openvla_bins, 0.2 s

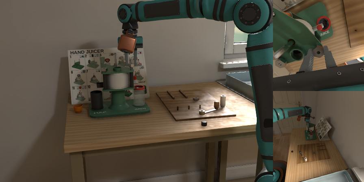R -25 -127 1362, 3 96 29, 100 -3 1, 27. Camera 505, -3 -96 -29

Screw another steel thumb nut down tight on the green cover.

128 132 130 128 128 128 41
